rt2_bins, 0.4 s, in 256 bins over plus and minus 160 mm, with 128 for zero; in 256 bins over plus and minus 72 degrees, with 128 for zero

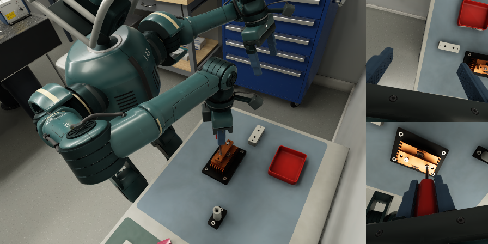R 391 13 161, 0 -2 -100, 60 -80 2, 24. L 397 274 244, 32 0 -95, 0 -100 0, 102. Base. Camera 622 -361 704, -48 49 -73, 80 58 -13

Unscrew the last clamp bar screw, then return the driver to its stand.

0 127 128 128 129 129 212 255 128 128 128 128 128 128 19 128 128 128
